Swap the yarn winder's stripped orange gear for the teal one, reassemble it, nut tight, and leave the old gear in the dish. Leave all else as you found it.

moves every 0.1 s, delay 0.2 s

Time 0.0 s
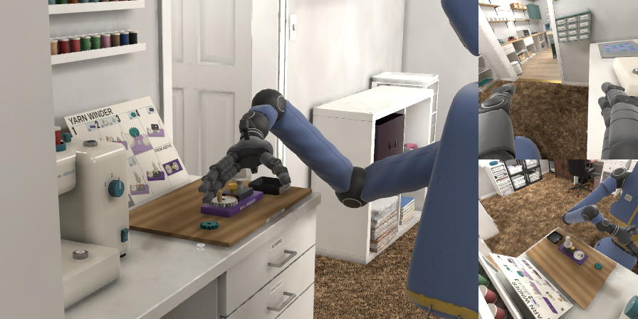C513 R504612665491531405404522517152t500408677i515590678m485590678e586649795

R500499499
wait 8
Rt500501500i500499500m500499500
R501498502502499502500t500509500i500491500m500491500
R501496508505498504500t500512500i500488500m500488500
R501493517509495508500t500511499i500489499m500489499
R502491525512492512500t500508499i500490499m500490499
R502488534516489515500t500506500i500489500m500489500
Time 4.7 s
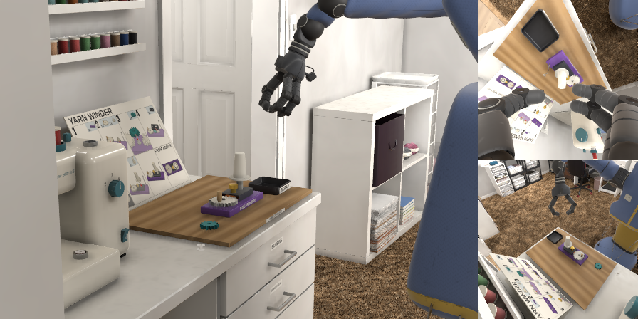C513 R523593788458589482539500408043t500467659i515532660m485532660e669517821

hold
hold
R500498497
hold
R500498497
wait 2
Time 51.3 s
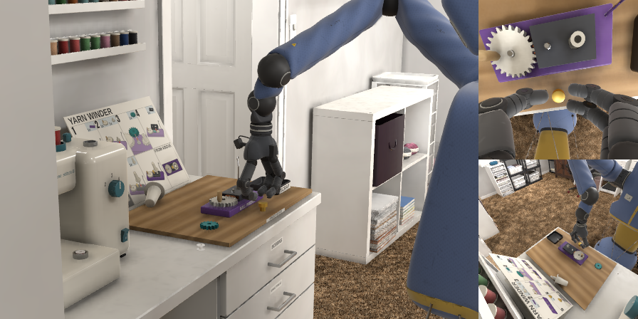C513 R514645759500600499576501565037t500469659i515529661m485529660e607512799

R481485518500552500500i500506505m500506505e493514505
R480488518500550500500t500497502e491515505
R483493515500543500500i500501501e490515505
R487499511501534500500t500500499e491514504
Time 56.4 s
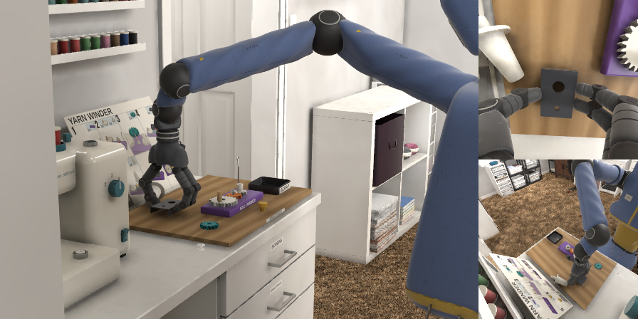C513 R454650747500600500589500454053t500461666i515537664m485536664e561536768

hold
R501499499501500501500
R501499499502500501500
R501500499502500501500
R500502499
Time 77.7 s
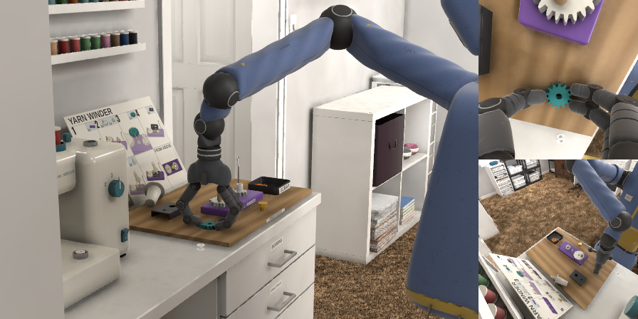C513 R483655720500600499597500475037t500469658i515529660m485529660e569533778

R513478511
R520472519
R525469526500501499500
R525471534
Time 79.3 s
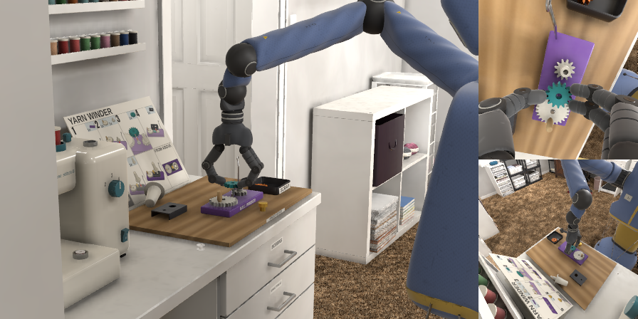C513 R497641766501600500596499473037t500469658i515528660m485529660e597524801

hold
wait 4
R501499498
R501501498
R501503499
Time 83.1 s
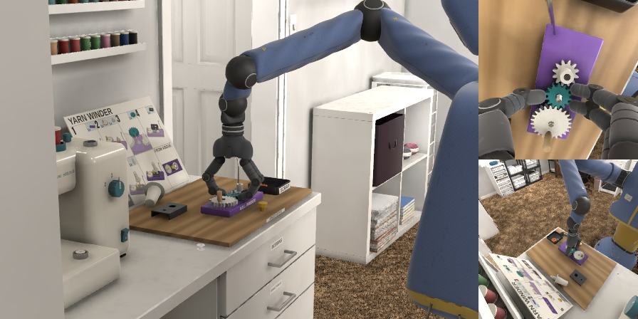C513 R497649766500600500596500472040t500468658i515530660m485530660e595529802

R494480496500501500500t500499500i500503500
R488473494500502500500t500498503i500506506m500505506
R479467490500503500500t500495509i500508510m500508510
R471466487500504500500t500493510i500507509m500507509e480485474
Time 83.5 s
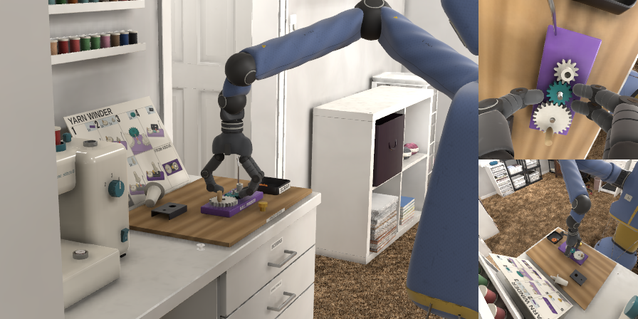C513 R495644765500600499596500471047t500464658i515534660m485534660e594526800

R463472483500505500500i500503505e472479461
R458480481501506500500e466486458
R454490480501506500500t500497503e461500461
R453500480500506501500t500499500e459512465
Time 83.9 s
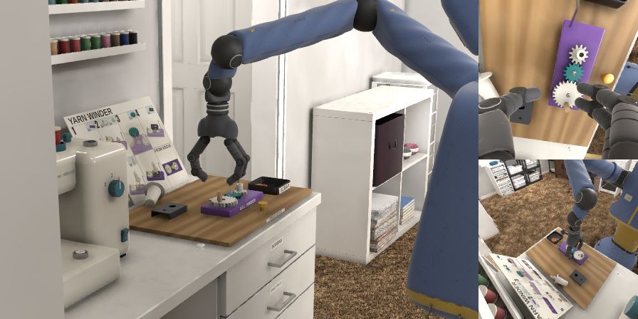C513 R482632760500600499594499465062t500457669i515542670m485542670e584519785

R455511481500505501500t500501499e460521469
R460519482501505501500e463526473
R468524485501505501500t500501499e468527479
R476525489501504501500e477525486
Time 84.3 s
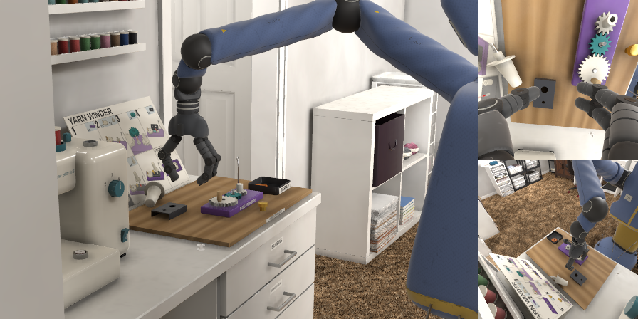C513 R463634752501600499591499458062t500457669i515542671m485542670e568525771

R486519493
R494512496
R499504498500500501500
hold
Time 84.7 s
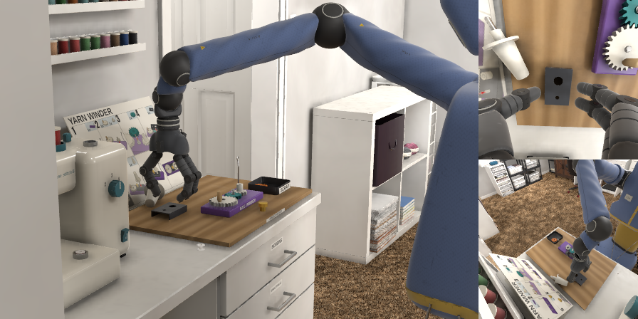C513 R454643747501600500588499453062t500457669i515541671m485542670e561532766

hold
hold
hold
hold
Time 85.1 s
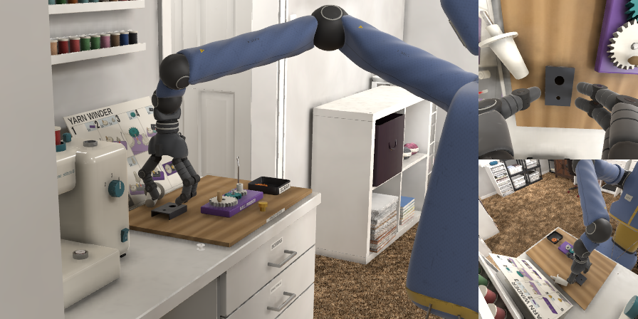C513 R454644747500600500589500453062t500457669i515541671m485542670e562533767

R501499500
hold
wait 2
R501504499
R502509499
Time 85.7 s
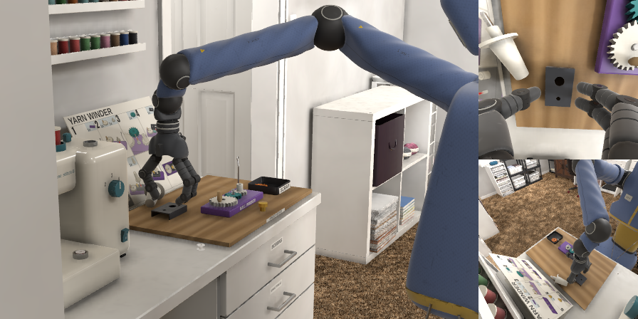C513 R454644748500600500589500453062t500457669i515541671m485542670e562533767

R502515499
R501517498t500502498i500496494m500495494
R501514498t500505492i500495492m500495492
R500507499t500504493i500495493m500495493
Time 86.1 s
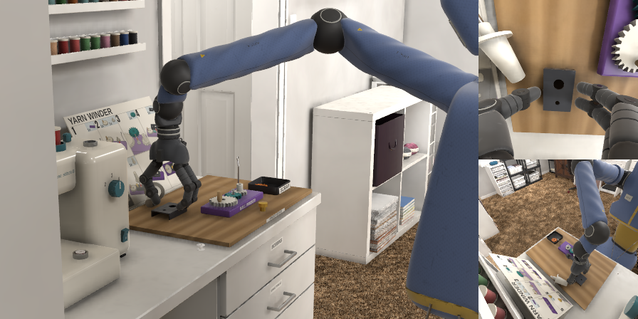C513 R455650748500600500589500453060t500458668i515540669m485540669e561536769

R500502499t500503498i500500501m500500501
Rt500502504i500498502m500498502
Rt500505504i500495502m500495502
Rt500508501i500493499m500493499
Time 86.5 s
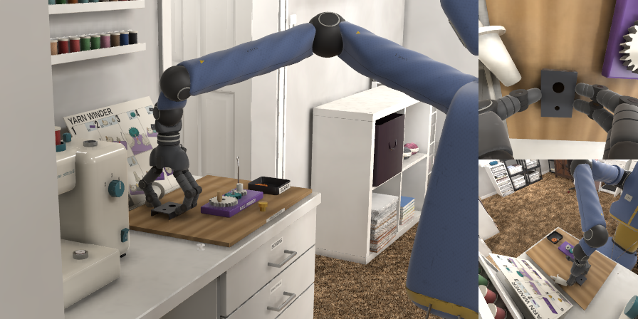C513 R455652748500600500589500453056t500460665i515538665m485538665e561537769

hold
Rt500509496i500493496m500493496
R501497499
R503493500
R509483503m500494498
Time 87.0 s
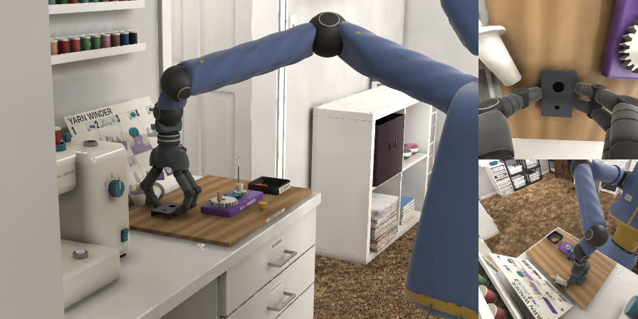C513 R455652748500600500589500453053t500461667i515536665m485536665e561537770

R515474506
R524465511
R532463514
R539467519e535474524
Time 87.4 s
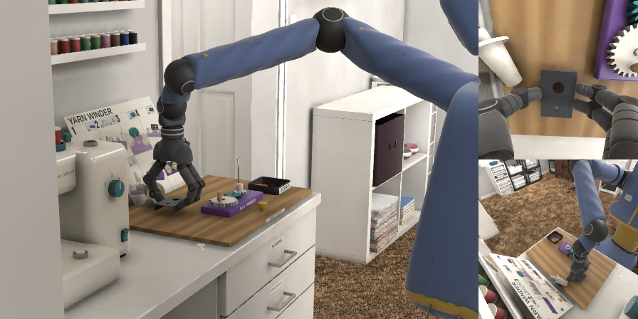C513 R459645750500600500588500453053t500461666i515536664m485536664e567530774

R544474522
R547482523500499499500
R549490523
R548501522
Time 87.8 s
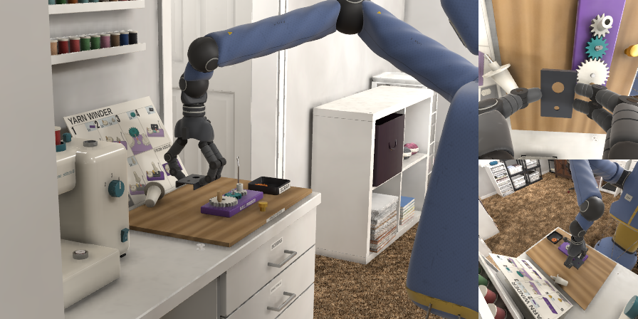C513 R476632758499600500589501454053t500461666i515536664m485536664e584520786

R544511521
R536518517e526507524
R526521512500499499500
R515515506
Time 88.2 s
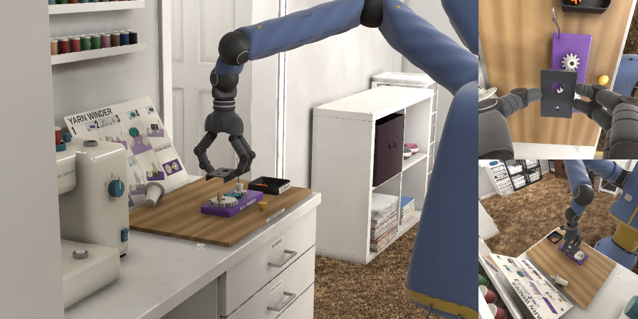C513 R494634768499600500589501454053t500461666i515536664m485536664e599520799

R507509502
R503503500
hold
hold
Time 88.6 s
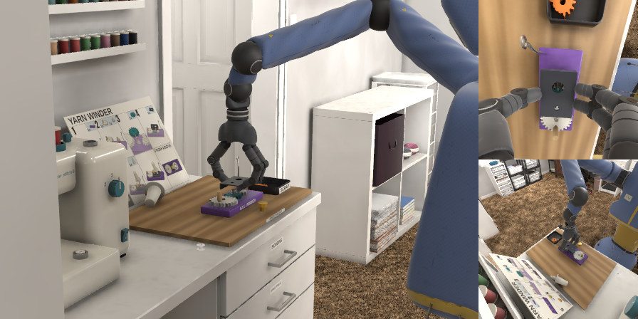C513 R500640771500600500589500455053t500461666i515536664m485536664e602522803

hold
hold
Ri500495499
hold
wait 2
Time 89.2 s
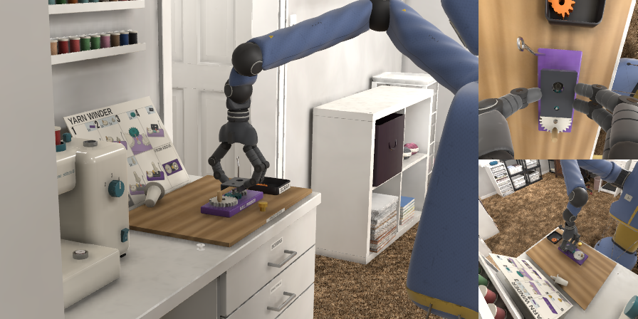C513 R500641771500600500589500455053t500461666i515536664m485536664e602522803

hold
R499498498
hold
R500499498
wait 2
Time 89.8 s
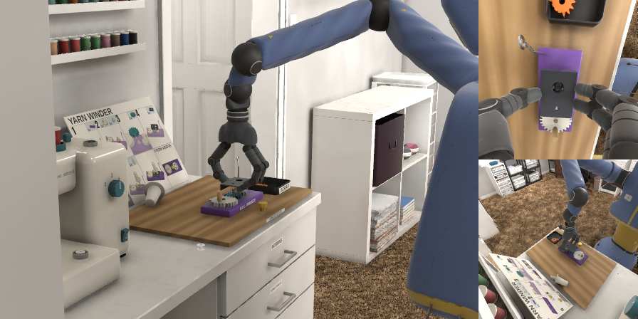C513 R500641771500600500589500455053t500461666i515536664m485536664e601522802

hold
R501499499
hold
R501501499
R501503499
R501505499
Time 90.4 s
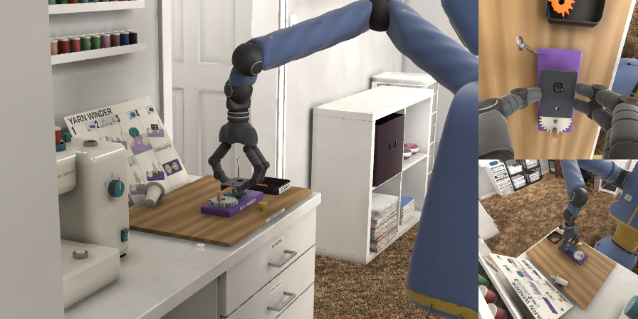C513 R500641771500600500589500455053t500461666i515536664m485536664e602523803

R500505499
R500504499
R500504498
R500504498
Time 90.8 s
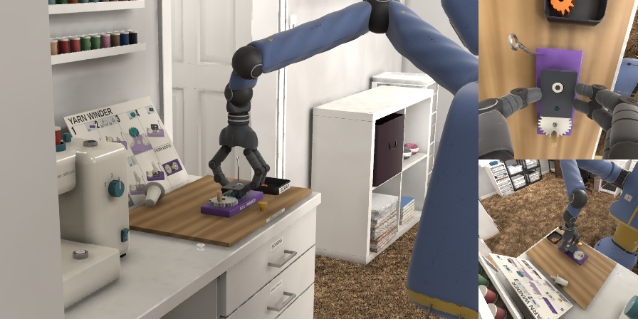C513 R501644771500600500589500455053t500461666i515536664m485536664e601524803

R500504499
R500504499t500510496m500495499
R500504499
R500504499
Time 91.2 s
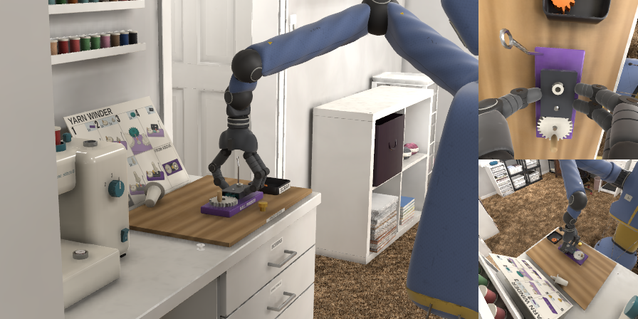C513 R500646771500600500589500455053t500461666i515536664m485536664e600525804

R500503499
R501502498
hold
hold
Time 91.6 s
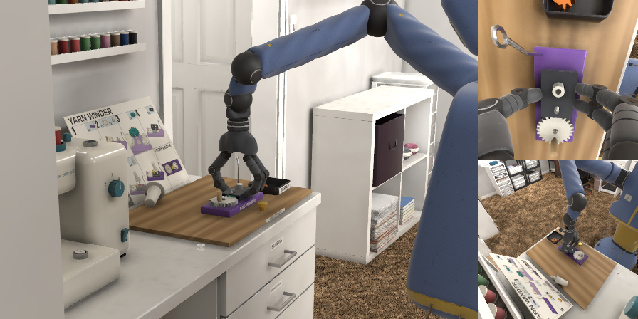C513 R500647771500600500589500455053t500461665i515537664m485537664e600526804

R500499499
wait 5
Rt500505499i500496500m500496500
R500499498500501500500t500501500i500499500m500499500
Rt500500501i500501502m500501502
Rt500498504i500503504m500503504
R501496499t500497505i500503505m500503505
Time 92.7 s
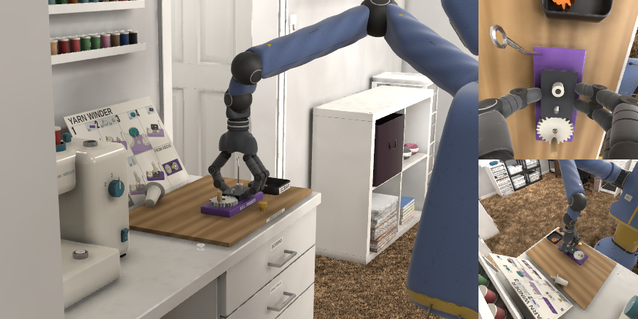C513 R500647771500600500589500454055t500460665i515538665m485538664e600526804

R501491498500498500500i500502504m500502504
R503483497500490500500t500500501m500501503
R505478494500481500500t500503498i500495493m500495493
R509478490501468500500t500513489i500488490m500488490
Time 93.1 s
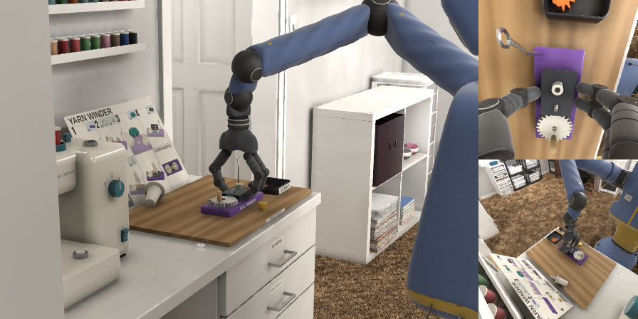C513 R501644771500600499591500459061t500457670i515541670m485541670e601524804

R514484485501457500500t500512489i500489492m500489492e510478491
R518491480500450500500t500507492i500491496m500491496e511478492
R521498478500447500500t500502497i500497499m500496499e510482493
R522505478500446500500i500497500m500497500e508486495
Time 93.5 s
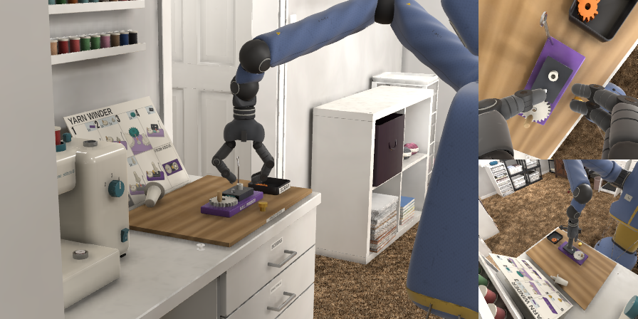C513 R507638766500600500599500515036t500470659i515529660m485529661e606515800

R521510479500448500500t500502500e506489495
R518512482500456499500t500495504i500499500m500499500
R514512485500465499500t500496502i500497499m500497499
R508510491499478500500t500503500i500500499m500500499
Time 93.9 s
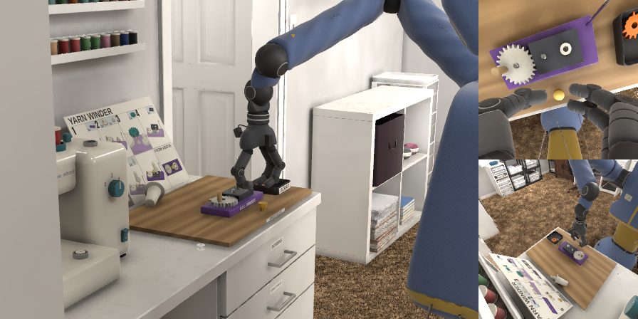C513 R515641758500600501563500577034t500470659i515526660m485526660e608509797

R504507495499490500500t500505498i500501500
R502502498500497500500i500501500m500501500
hold
R500498498500500500500
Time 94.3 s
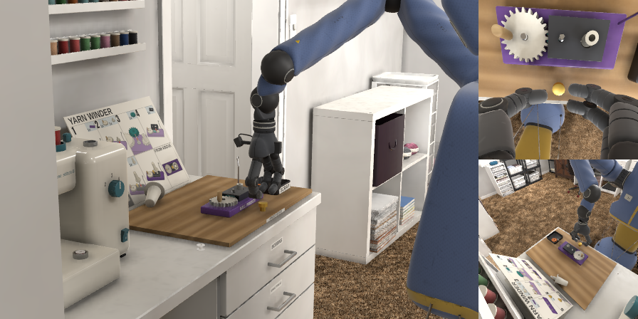C513 R518645756500600500546500589032t500472659i515526660m485526659e608509797

hold
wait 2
R500504499
R500509499
R500515499
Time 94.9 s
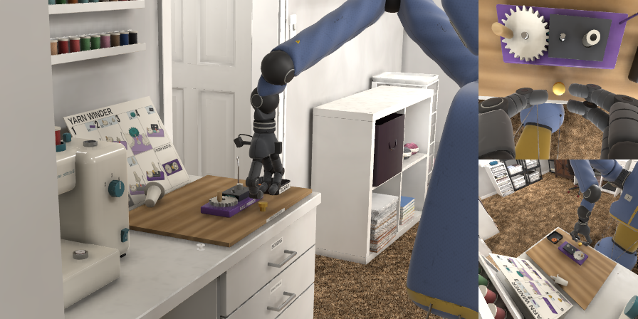C513 R518645755500600500545500589032t500472659i515526660m485526660e608509797

R500517499t500504500i500496501m500496501
R500514499t500507500i500493501m500493501
R500509499t500502499i500498500m500499500
Rt500501500i500497500m500497500
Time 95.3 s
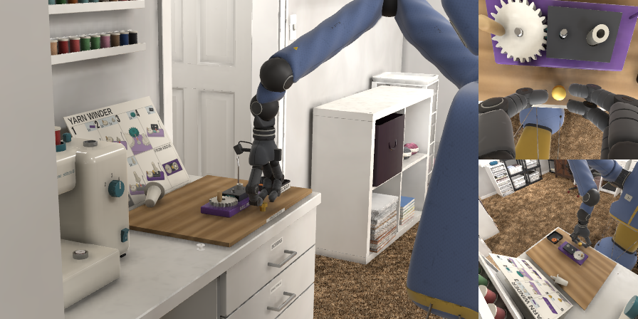C513 R518652756500600500546500589028t500474659i515524660m485524660e605514799

Rt500498499i500499499m500499499
Rt500502498i500496498m500495498
Rt500503500i500497500m500497500
Rt500505501i500496501m500496501
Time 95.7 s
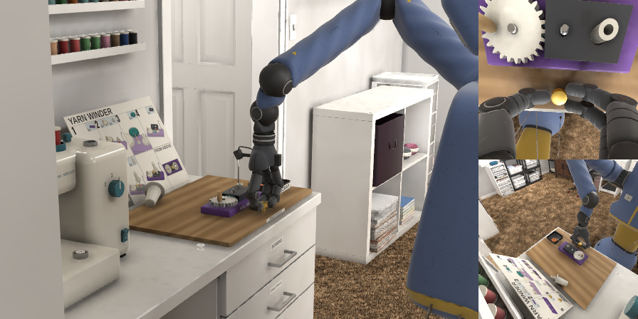C513 R518653756500600500546500589023t500476658i515521660m485521660e605514799

Rt500500501i500501501m500501501
R500497499t500502499i500498499m500499499e500498498
R500494499500498500500t500505497i500496497m500496497
R498486500500494500500t500507496i500494496m500494497
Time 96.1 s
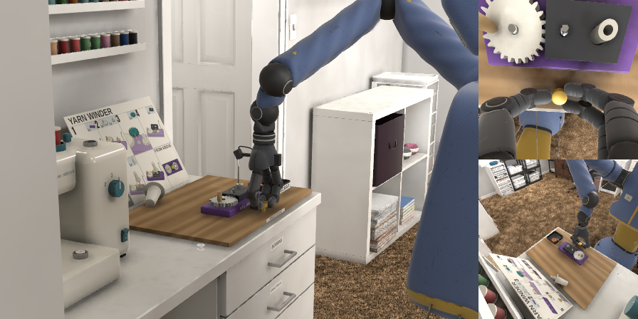C513 R518653756500600500546500589018t500478659i515519661m485518660e605513799

R494478502500489500500
R485472507500481500500t500507497i500493497m500494498
R476469511500474500500i500493498
R468474514501470500500
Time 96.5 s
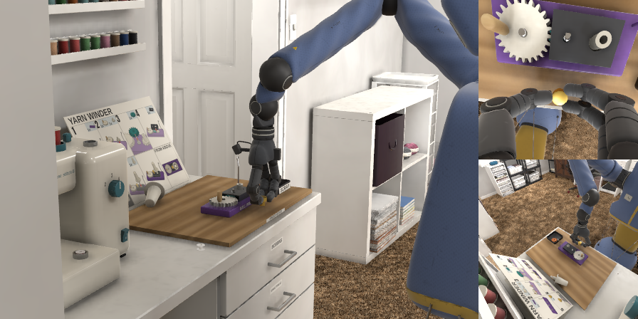C513 R516647756500600500535500594015t500480657i515518659m485517659e606508796

R465481516501470500500t500507497m500494498e482488476
R469491514501475500500
R477497510500481500500
R487502506500489500500
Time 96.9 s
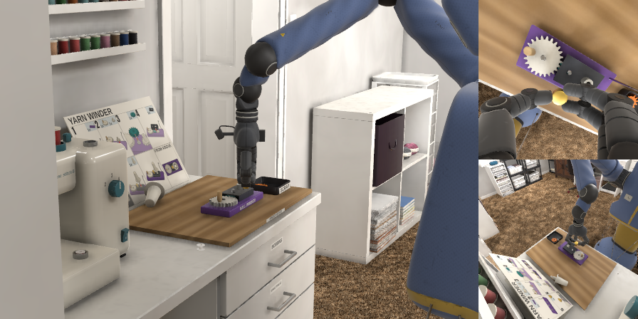C513 R503638763500600500494500600015t500480657i515517660m485517659e601503786

R495503503501495501500
R499502500
hold
hold
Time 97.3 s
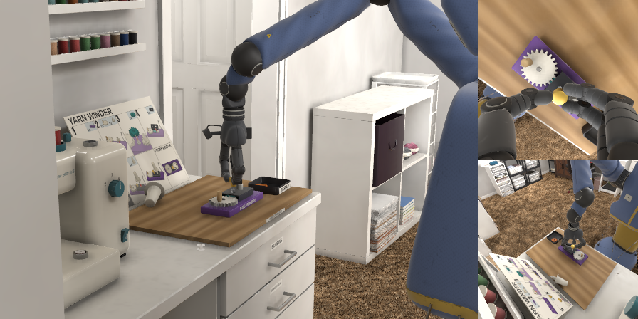C513 R498639765500600500479500598015t500480657i515517660m485517660e598504785

R500499498
hold
hold
hold
R500499499
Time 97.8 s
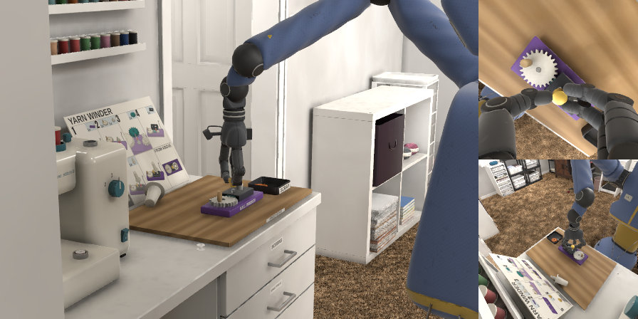C513 R498639765500600500479500598015t500480657i515517660m485517660e598504785

hold
R500500500
R500502500
R500503499
R500503498
R500503498
R500503499
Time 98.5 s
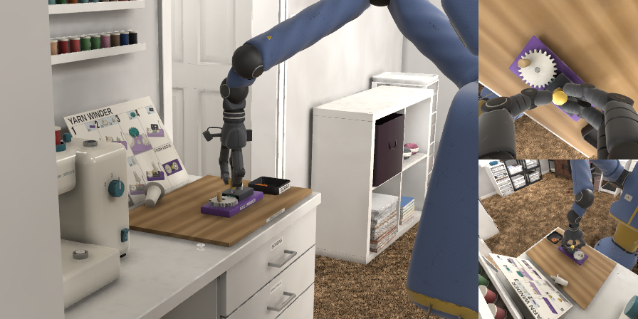C513 R497640766500600500479500598015t500480657i515517660m485517660e597505785

R500504499
R500503499
R500498499
hold
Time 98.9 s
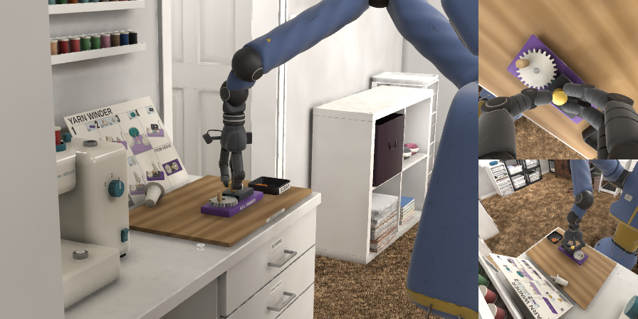C513 R498642766500600500479500598014t500480657i515517659m485517659e597506786

hold
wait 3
R500499499500521500500t500506497m500495498e500523521
R499499500499543500500t500505498i500495498m500497499
R500500501499553500500m500496498
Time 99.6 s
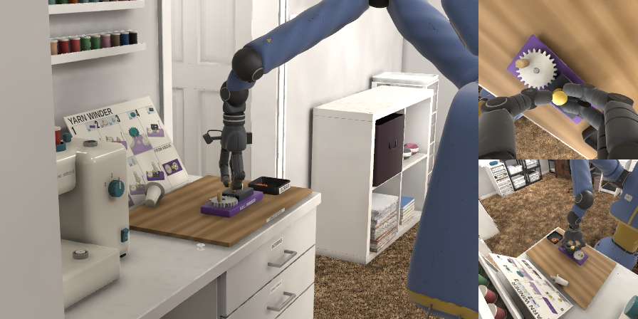C513 R498642766500600501482499598015t500480658i515517660m485517660e597508788

R500499500500553500500t500507497i500495497m500495498
R500499499500552500500t500508496i500494497
R500500499500552500500
R501500499500550500500e497517510
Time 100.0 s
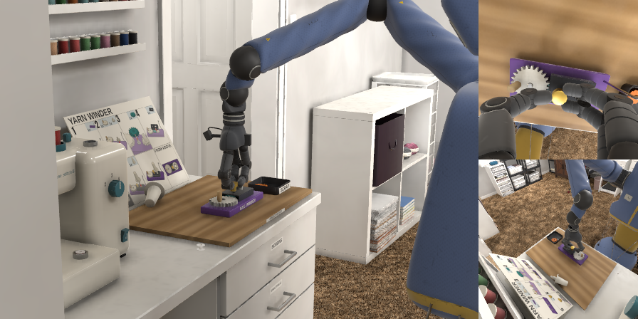C513 R497642766499600500553500585015t500479658i515516659m485516660e598518797

R501499499500548500500e498508504
R501499499500546500500
R501499499500547500500
R501499499499550500500e498517509
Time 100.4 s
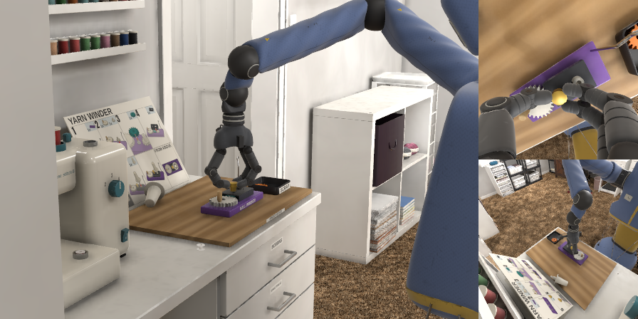C513 R497642766500600500596500529014t500479658i515516659m485516659e597522800

R501499499500551500500
R501499498500551500500
R501499498500551500500
R501499498500551500500e498516508
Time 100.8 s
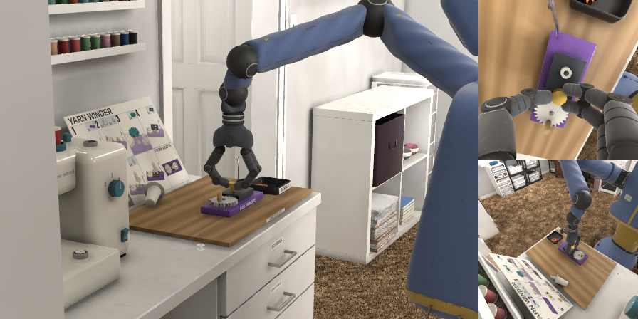C513 R497642766500600500591500459014t500479658i515516659m485516659e597529803

R501499498500551500500
R501499498500551500500
R501500497500552500500e498515506
R501499497500552500500
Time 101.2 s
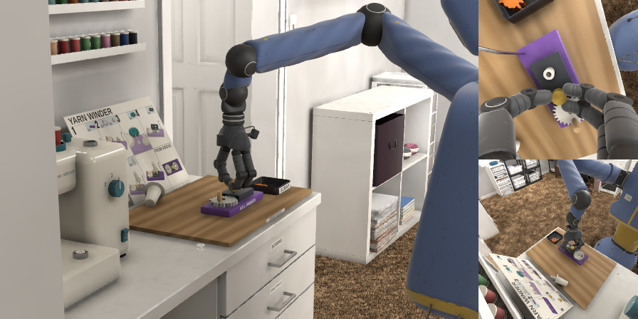C513 R497642766500600500539500408014t500479658i515516659m485516660e597535807

R501499497500551500500
R500500497500549500500e498509503
R500499497500546500500e498503500
R500499497500545500500e498501499
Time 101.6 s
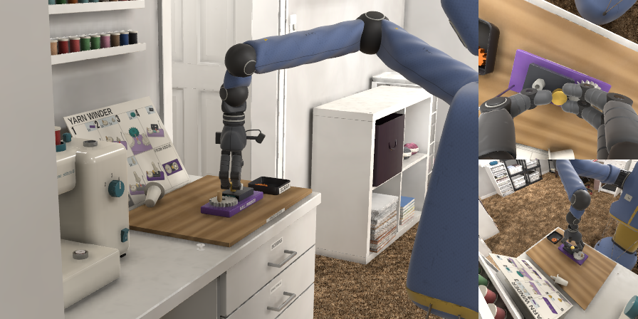C513 R497642766500600500466500406014t500479658i515516659m485516660e596540809

R500499498500545500500e499495497
R500499498500545500500e499497498
R499499498500545500500
R499499498500545500500e498510503
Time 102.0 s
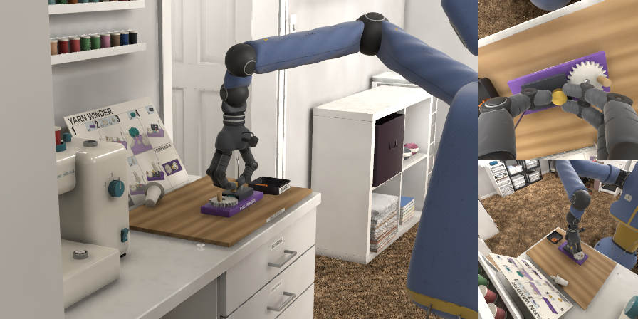C513 R498642766500600500416500446014t500479658i515516659m485516660e596538808

R499499498500545500500e499497498
R499499498500545500500e499495497
R499499498500542500500t500506497i500496498m500497499
R499499499500527500500t500502499i500499499m500499499e499503501
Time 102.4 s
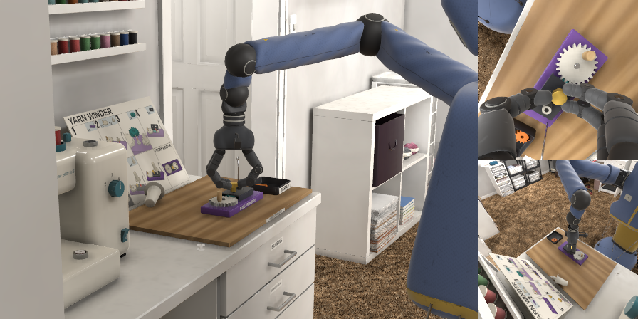C513 R498642766500600500400500509014t500479658i515516659m485516659e596538808

R499498499500508500500t500499500i500501500m500501500e501490496
R499496499501483500500t500498500i500502500m500502500e501480491
R500495499500464500500t500497500i500503500m500504500e501481491
R500495498500454500500t500497500i500504500m500504500e501484492
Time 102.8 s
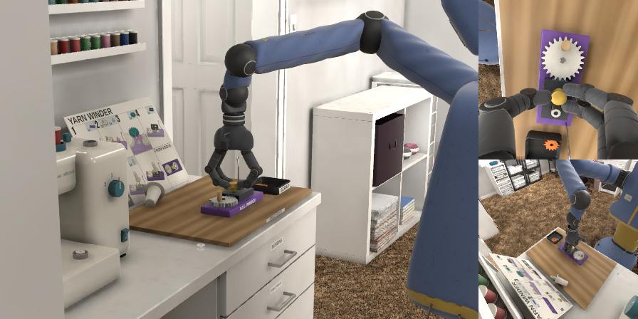C513 R497642766500600500407500537017t500477658i515517659m485517660e597535806

R500497498500451500500e501486493
R500497499500450500500i500503500m500503500
R500497499500450500500t500501500i500503500
R500499499500450500500m500502500e500487491
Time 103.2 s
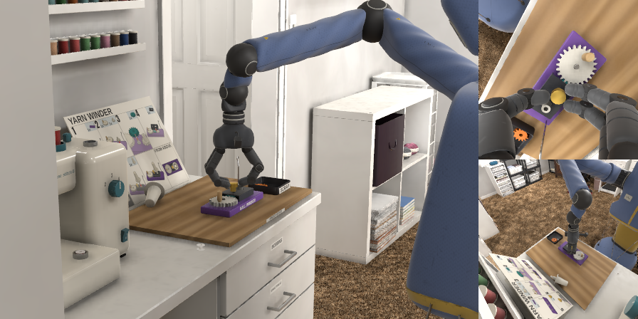C513 R497641766500600500404500472024t500474658i515521659m485521660e597528803

R500499499500449500500
R500498498501449500500i500501501
R500498498500451500500
R500499499500454500500
